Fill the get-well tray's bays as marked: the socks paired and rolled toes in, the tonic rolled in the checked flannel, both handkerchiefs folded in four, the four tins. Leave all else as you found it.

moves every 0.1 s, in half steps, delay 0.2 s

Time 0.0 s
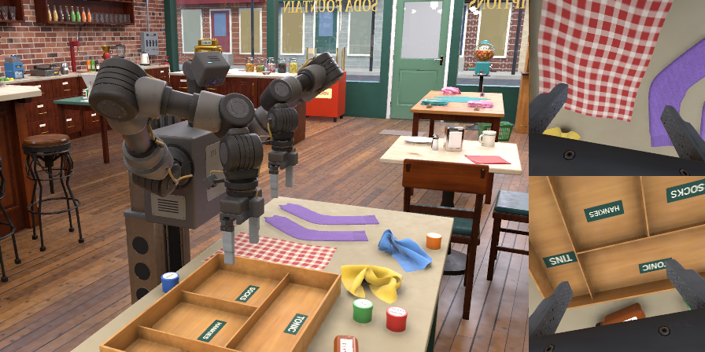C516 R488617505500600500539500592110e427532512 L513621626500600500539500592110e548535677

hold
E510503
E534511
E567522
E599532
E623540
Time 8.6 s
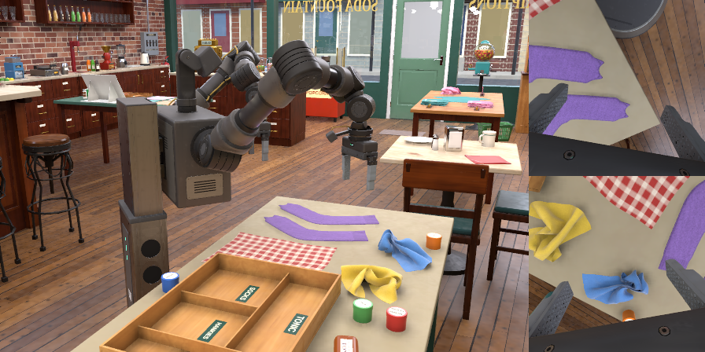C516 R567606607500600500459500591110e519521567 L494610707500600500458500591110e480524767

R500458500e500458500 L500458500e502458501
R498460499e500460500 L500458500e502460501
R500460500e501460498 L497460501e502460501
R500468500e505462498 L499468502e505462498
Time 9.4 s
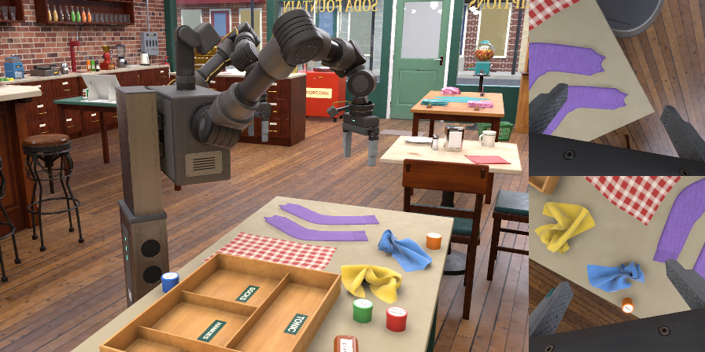C516 R567592607500600500459500591110e520507567 L494596707500600500458500591110e481510767

hold
hold
hold
R501500498
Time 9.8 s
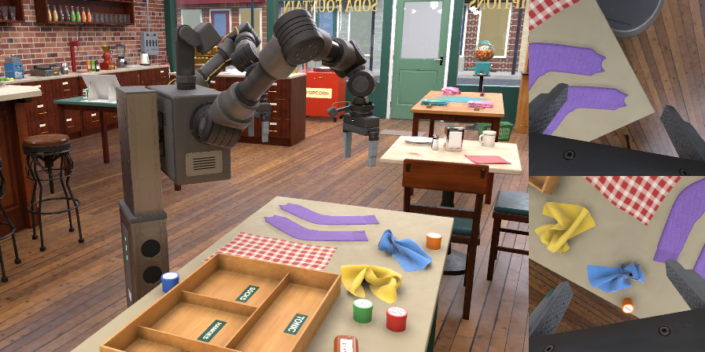C516 R567592607500600500459500591110e520507567 L494596707500600500458500591110e481510767

R500502491503500499500
R499506484505500498500
R498508477507500499500
R497512470509500500500e482520463
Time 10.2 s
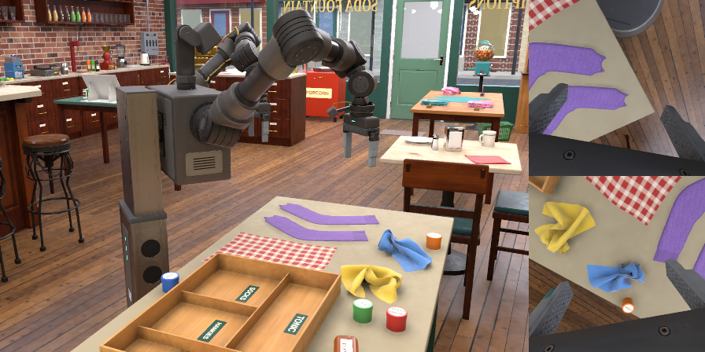C516 R567593605501600502459499591110e519508564 L494596707500600500458500591110e481510767

R496518465513500500500e475526453
R493524464516500499500e475536444
R489530466519498498500e474546437 L500498500
R488540470521496499500e475556435
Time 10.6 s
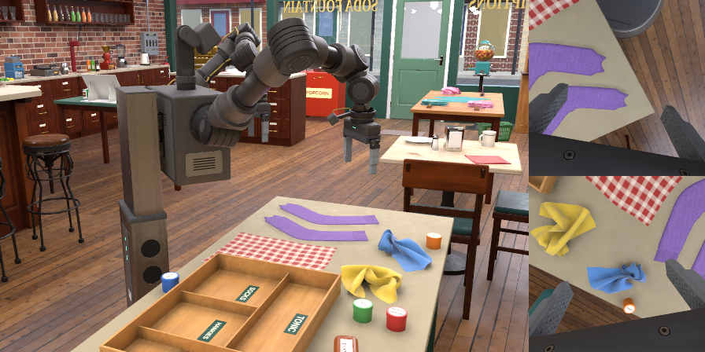C516 R566596599501600509459492591110e516512558 L494596707500600500458500591110e481510767

R488548474521494499500e476566438
R486554482523492498500e478578439
R487558494525490498500e481586442
R487560505525492498500e486590449
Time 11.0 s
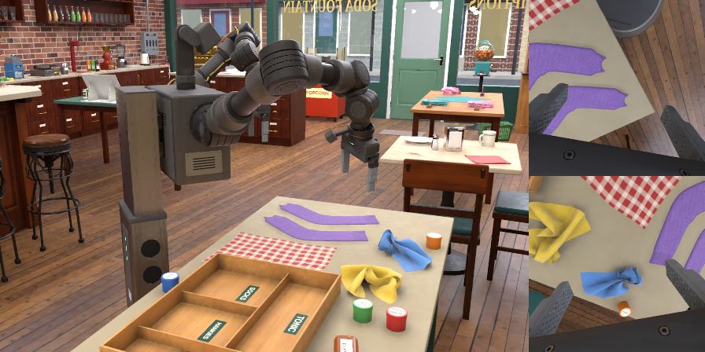C516 R563606593502597526455478586110e509527541 L494596707500600500458500591110e481510767

R490560513525492498500e493594459
R491560524525490498500e499596469
R494562537524488500500e508598477
R495560548523488502500e519596491
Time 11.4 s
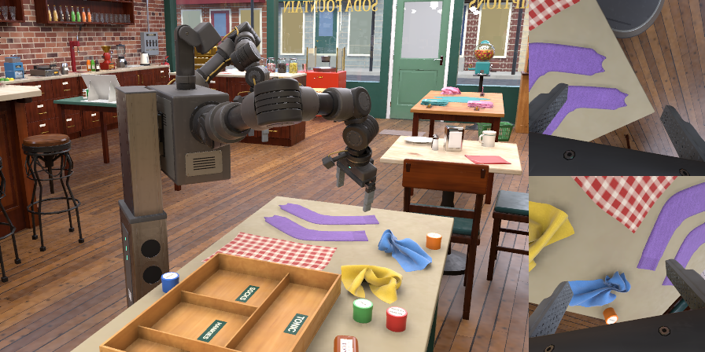C516 R561617595501591542450465579110e508542534 L494596707500600500458500591110e481510767

R495560562522486504500e530598501
R495562573521486503500e539594511
R492562583518484504500e545588521
R492556589514482504500e557578533
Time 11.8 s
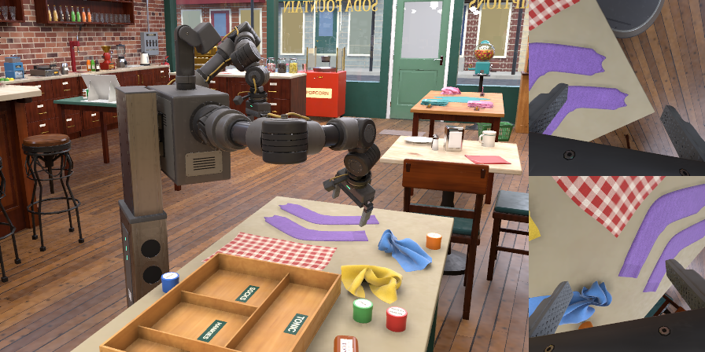C516 R560630605495583556443451567110e511562531 L494596707500600500458500591110e481510767

R490550597509478504500e564568548
R490540601505476503500e572552558
R488534601502472501500e575534566
R490528597499470497500e574520572
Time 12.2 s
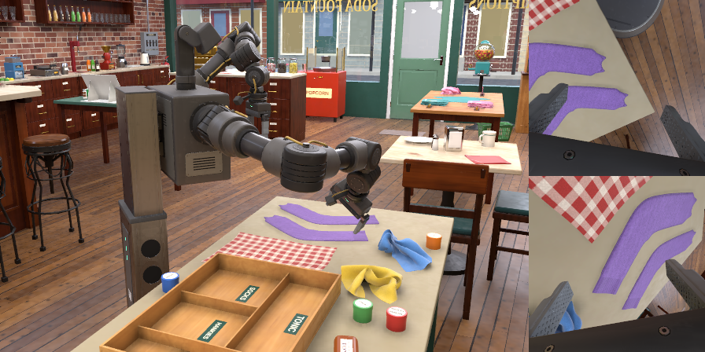C516 R559641624484577562436444553110e522579538 L494596707500600500458500591110e481510767

R491522591496468494500e577508580
R493516581491468491500e570490581
R496512571488468488500e570476586
R499508559485470484500e559466581
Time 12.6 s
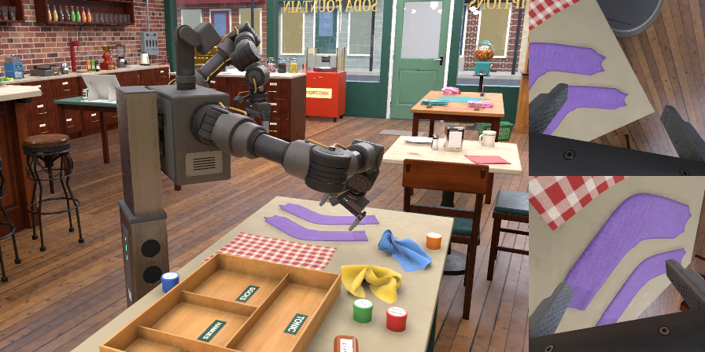C516 R557647646472579554424447537110e542583557 L494596707500600500458500591110e480510767

R504504548483470483500e554456583
R513500535480472482500e548446582
R519496525479474479500e541436579
R525492514479478479500e529436571
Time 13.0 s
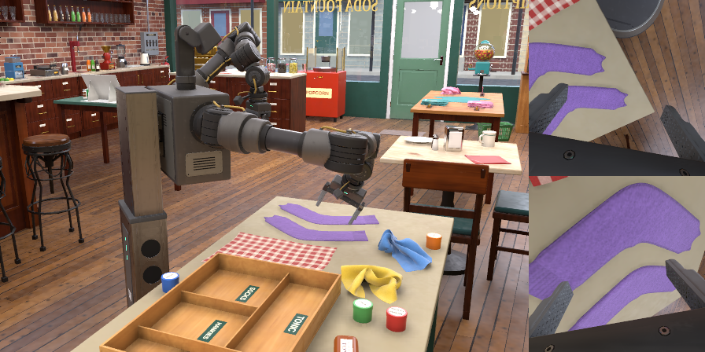C516 R558648655471586541413458526110e551578570 L494596707500600500458500591110e480510767

R530486507479480479500e523432564
R532486497479482479500e515436562
R536482495479484479500e510436553
R537480491481488480500e505440546
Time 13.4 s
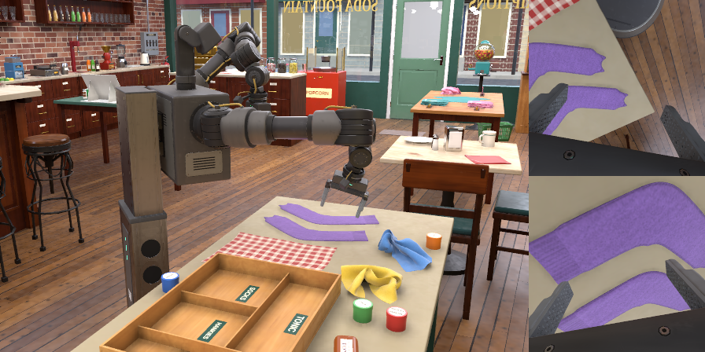C516 R563647658479595523405475516110e558564585 L494596707500600500458500591110e481510767

R536478488482490481500e500444542
R533476487484492482500e496446536
R528478487487494485500e495454529
R525480489488494488500e495464524
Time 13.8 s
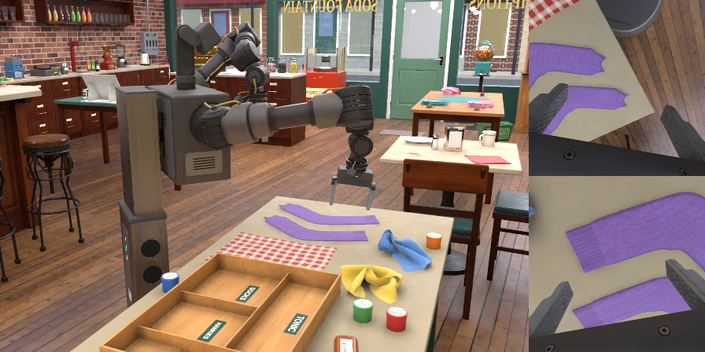C516 R571642656491599508401490510110e559552595 L494596707500600500458500591110e481510767

R519484491491496491500e496474518
R514490493494498493500e497482512
hold
R503498499
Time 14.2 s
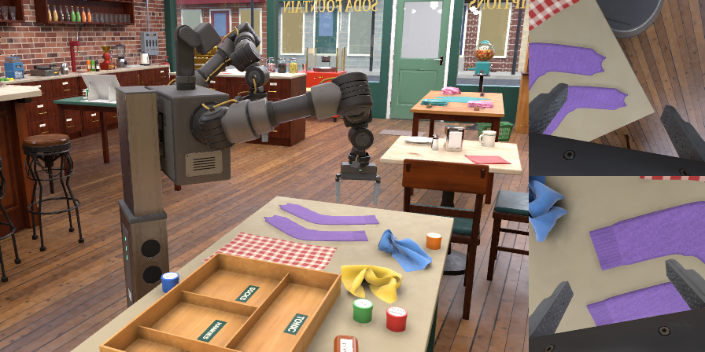C516 R576639653499600501400499507110e558543600 L494596707500600500458500591110e480510767

hold
hold
R500500500498500499500 L510516493500498500490
R500500500498500499496 L520536485500496500474
R500502500 L530558474500492500500
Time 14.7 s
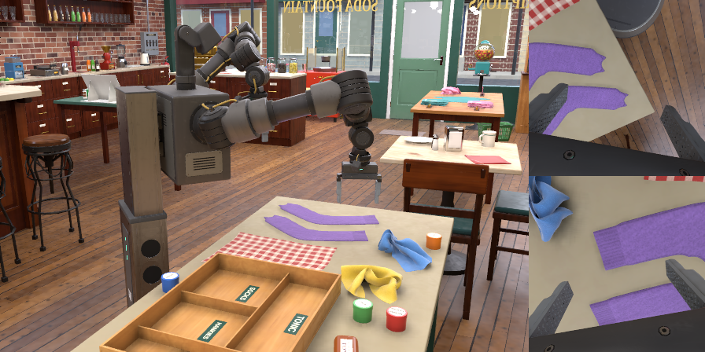C516 R576638653500600500400500507110e558543601 L494596707500600500458500591110e481511766

R500504500500500500490 L537572469500490500475
R500506500 L539580469500492500500
R498508499500500500491 L535582472500492500489
R497510501 L532586475498492499500
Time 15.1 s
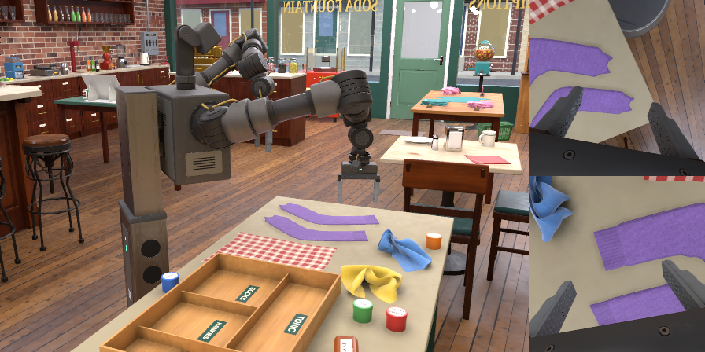C516 R576639653500600500400500507100e558543601 L500606703500600500454500589071e489517761

R497512501500500500490 L528588478499494497493
R500516500 L525590481501494498500
R500518500500500500489 L519592482501496498497
R500520500 L512592488
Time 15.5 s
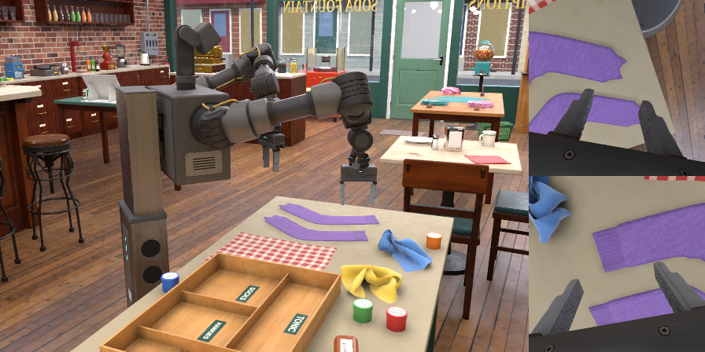C516 R576641653500600500400500507081e559544601 L506624697500600500449500586053e499531754

R500526500500500500487 L507592494498498499500e523566484
R500546500 L504592497
R500564500500500500493 L502586501
R500564500 L500566500
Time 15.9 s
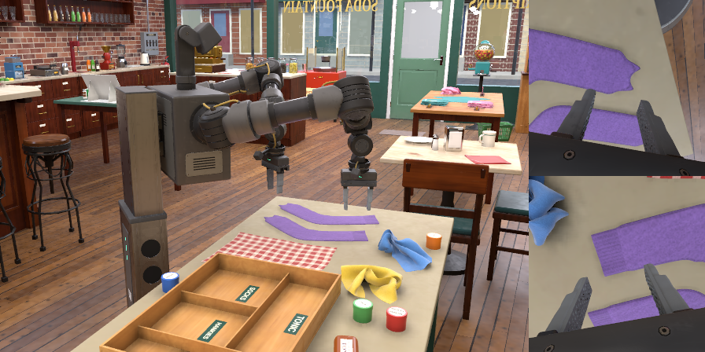C516 R576646653500600500400500507057e560549602 L510645695500600500447500585050e506549748

R500548500 L500544500
R498524499 L498520499
L498506499
hold
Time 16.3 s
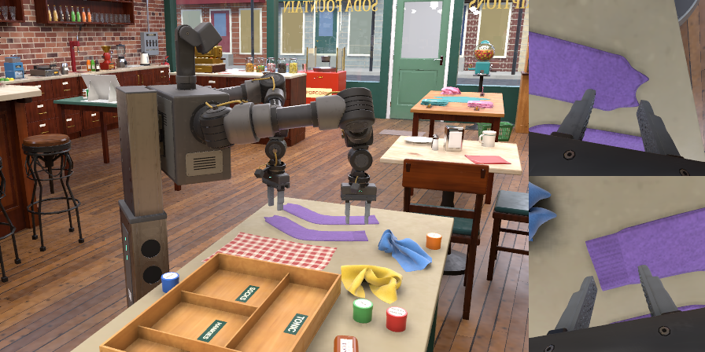C516 R576658653500600499400500507050e562556604 L510658695500600500447500585050e508557747

hold
hold
R499502502 L500502500
R499506502 L500506500
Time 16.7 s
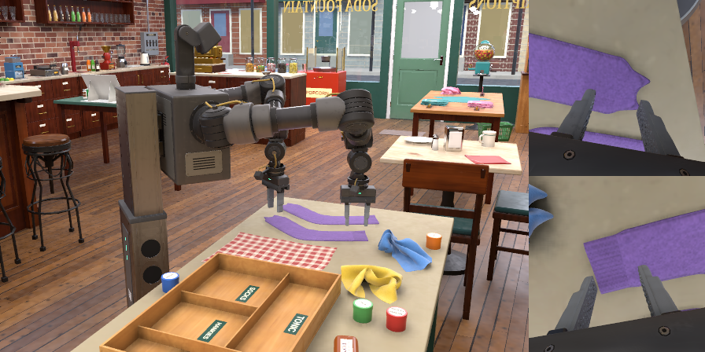C516 R576658653500600500400500507050e562556603 L510658694500600500447500585050e508557747

R500510500 L500510500
R500512500 L500512500
R500512500 L500512500
R500512500 L500512500
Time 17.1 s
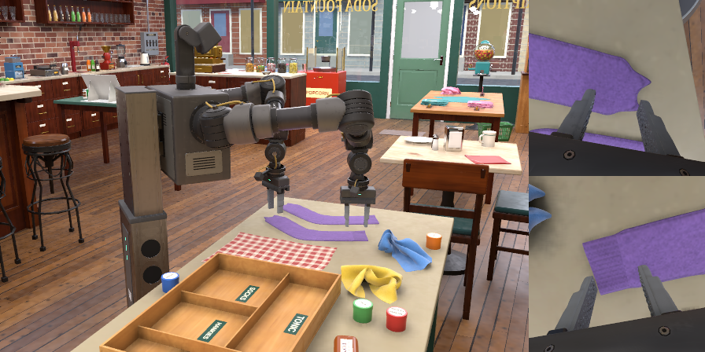C516 R576660653500600500400500507050e562557604 L510660694500600500447500585050e508559746

R500512500 L500512500
R500512500 L500512500
R500512500 L500512500
R500512500 L500512500
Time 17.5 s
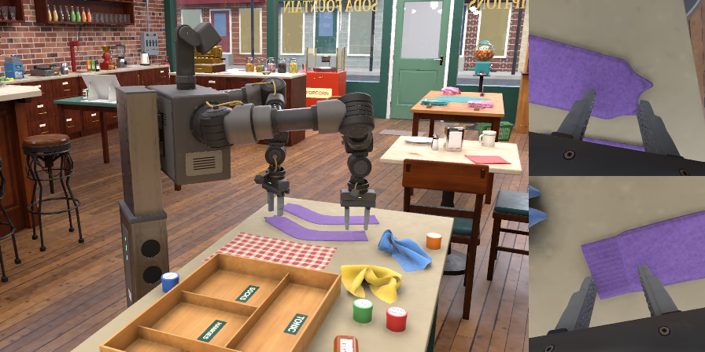C516 R576662653500600500400500507050e562559604 L510662694500600500447500585050e508560746

R500512500e501518498 L500512500
R500512500e501520498 L500510500
R498512499e501516498 L501510498
R500510500 L501512498
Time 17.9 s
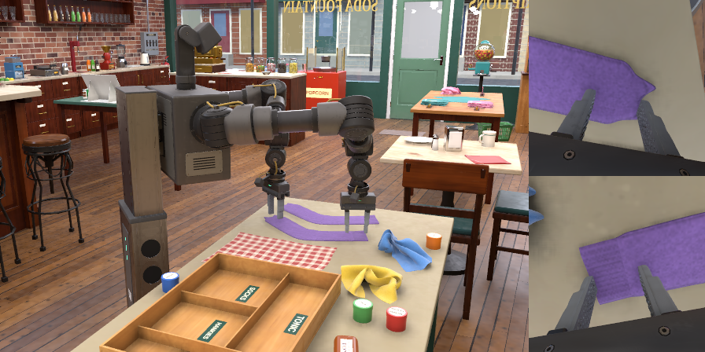C516 R576665653500600500400500507050e562562604 L510665694500600500447500585050e508563746

R500510500 L500512500
R500512500 L500512500
R498512499 L500512500
R498512499 L500512500
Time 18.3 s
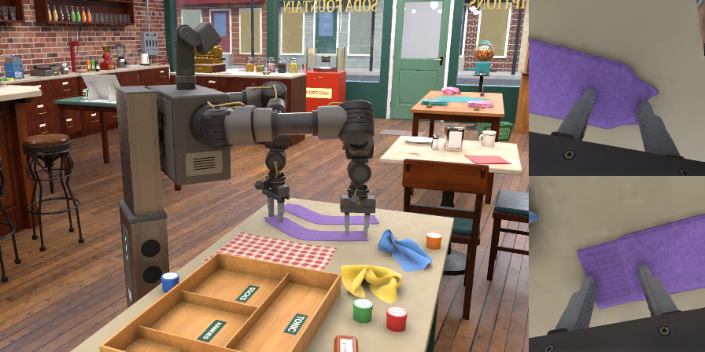C516 R576667653500600500400500507050e563564604 L510667694500600500447500585050e508565745

R500500500 L500500500
hold
hold
hold
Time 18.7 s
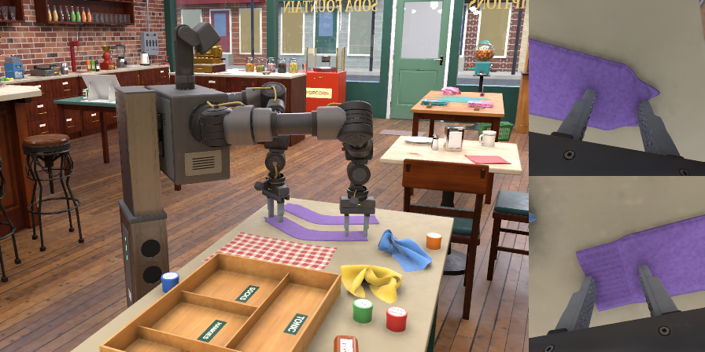C516 R576667653501600500400501507050e562564604 L510667694500600500447501585050e508565745

hold
hold
R497500501500500500490 L503500499500500500490
R493502501 L504502495
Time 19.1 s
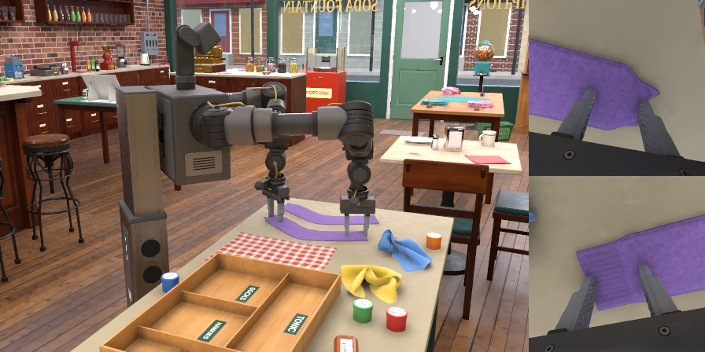C516 R576668653500600500400500507050e562564604 L510668694500600500447500585050e508565745

R491502500500500500490 L505502494500500500490
R489502499500500500490 L504502491502500501490
R491502500499500502490 L506502492500500500490
R490502502499500502490 L506502492500500500490
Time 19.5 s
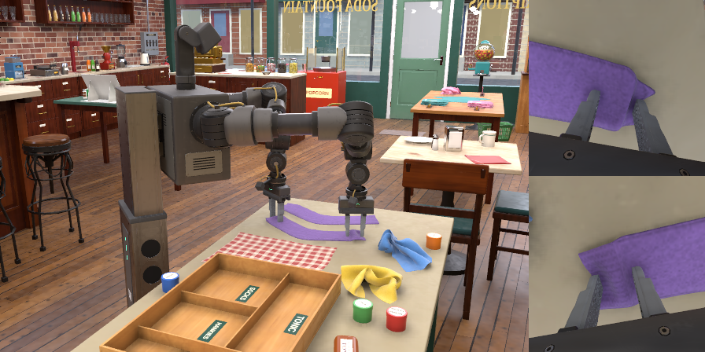C516 R574668653501600500400501507030e562564604 L511668693500600500447500585034e509565744

R490502502500500500490 L506502492500500500490
R488504501500500500490 L504502491500500500490
R489504499500500500492 L504502491500500500490
R489502499500498500495 L506502492500500500493
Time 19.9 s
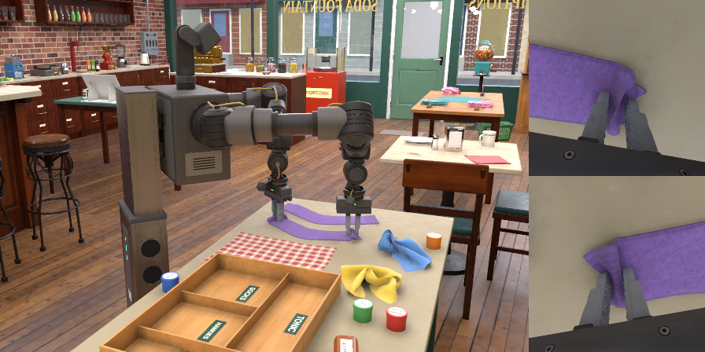C516 R572668654500600500400500507010e562565604 L512668691500600500447500585014e509565742

R491502500 L505502494500500500495
R496504500
hold
hold
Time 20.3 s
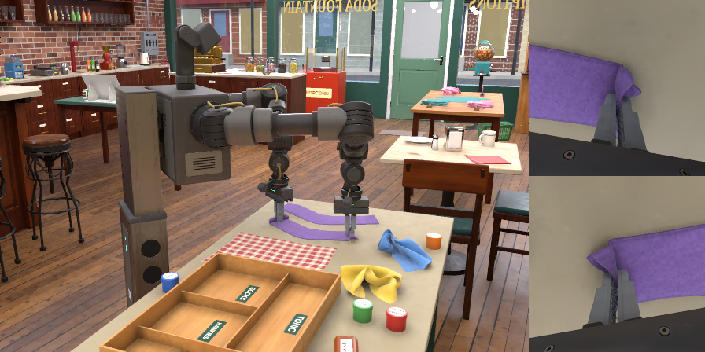C516 R571668654501600500400501506004e562565604 L513668690500600500447500585004e509565741

R500502500499500502490
L501502498500500500490
hold
hold
hold
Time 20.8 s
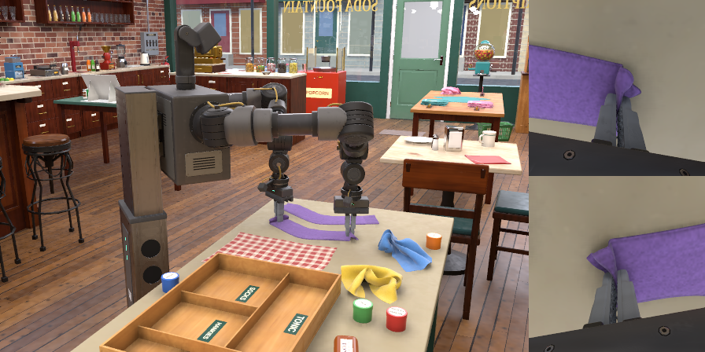C516 R571668654500600499400500506004e562565604 L513668690500600500447500585004e509565741

R499492502 L500490500
R501478503 L501478503
R502462505503502499500 L502464505502500501500
R503454508 L503454508
R505450513 L503450512
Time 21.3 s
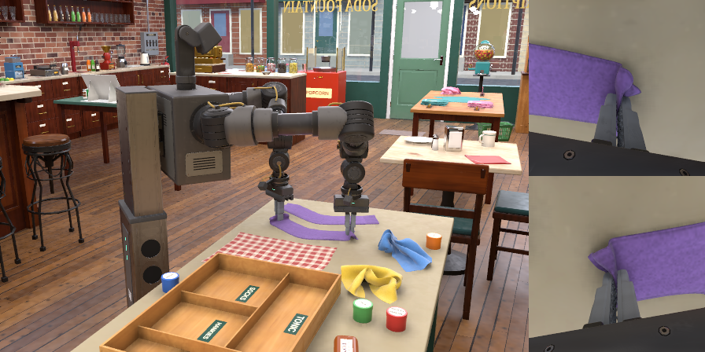C516 R571666654500600499400500506004e562563604 L513666690500600500447500585004e509564742

R506450516 L504450515
R509452519 L507454519
R509454524500498500500 L510454522
R512458530 L510458527499498502500
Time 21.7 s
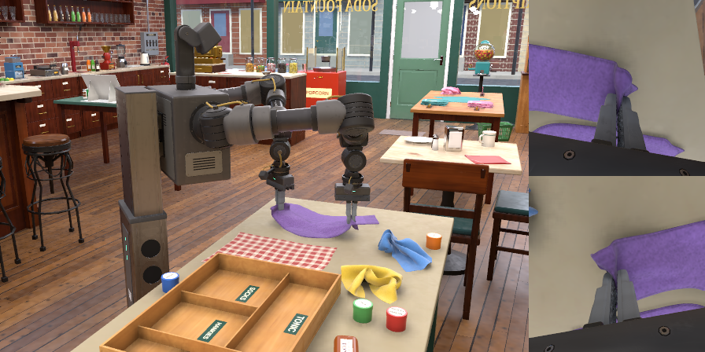C516 R572656656500600501400500507004e562558603 L514656692500600500447500585004e508556744

R513464533e497470534 L512462530
R515468538498498499500e498476541 L514468535500498500500
R516474541e498482541 L515474538
R517482543500498500500 L516484541500498500500
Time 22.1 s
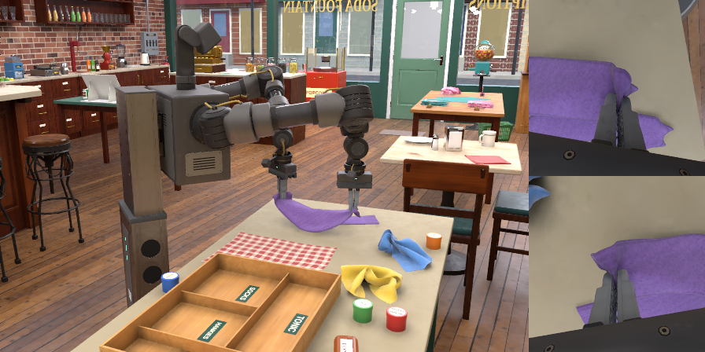C516 R574647662500600501400500506004e561552608 L516647697500600500446500584004e505549750

R519490544 L517492543
R520502547500498500500 L517504543
R520512547 L517512543502498501500
R519522544501498498500 L516520541
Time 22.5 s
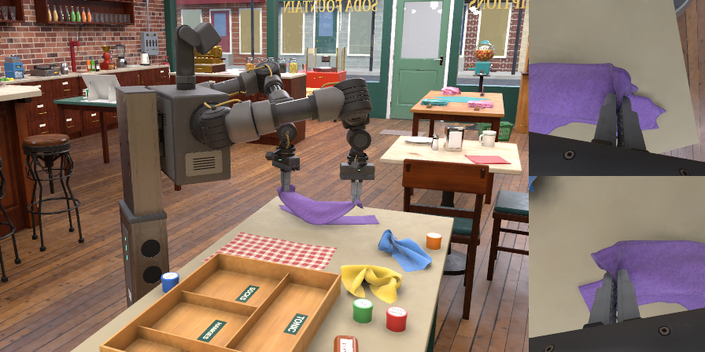C516 R578643670500600500400500505004e561550617 L519643705500600500445500584004e503546757

R516526541501498498500 L515524538500498500500
R512522530 L511522527
R508516521 L507518519
R505510509 L502510510
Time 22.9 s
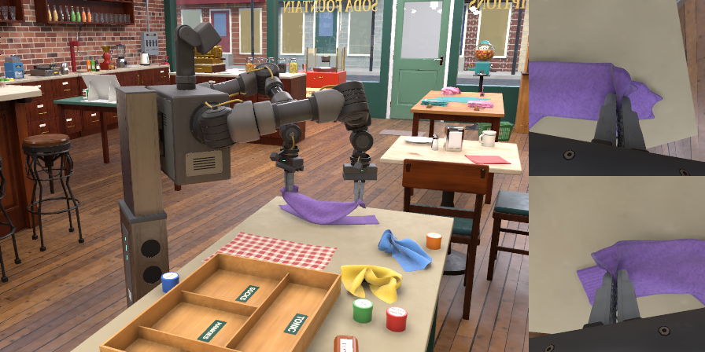C516 R582647679500600500400500504004e561553627 L523647714499600500444499583004e502548763

hold
R498500499
hold
hold
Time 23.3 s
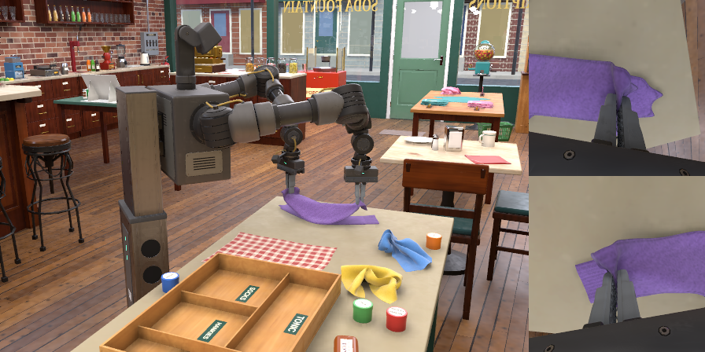C516 R583649682501600500400501504004e561555630 L524649716499600500444500583004e502550765

hold
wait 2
R504504506 L502504505500498500500
R507512514500498500500 L505512513
R508520521 L508522521
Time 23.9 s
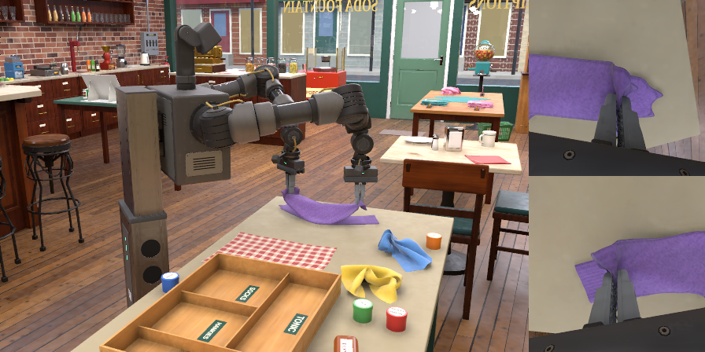C516 R583649682501600500400501504004e561555631 L524649716499600500444500583004e502550765

R511526525 L509526524
R511530525 L510530522
R510534522 L509532519
R507536519 L507536519
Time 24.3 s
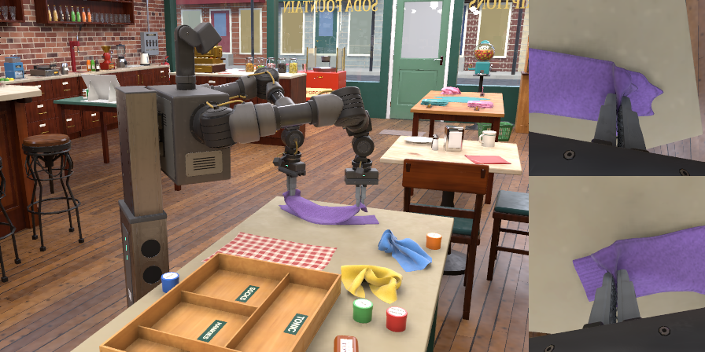C516 R585653686500600500400500503004e561558635 L525653720499600500444500583004e502553767

R508536517 L506538516
R505538513 L505538513
R504538511 L504536511
R503530508 L501530507
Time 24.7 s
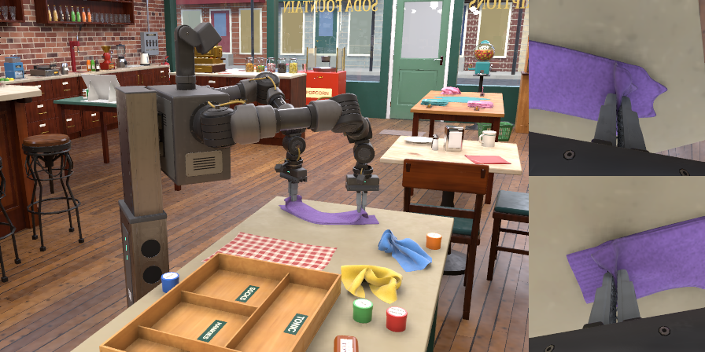C516 R586660690500600500400500503004e560564641 L527660724499600500444500583004e502558769

R503520504 L501522503
R499510502 L500510500
hold
hold
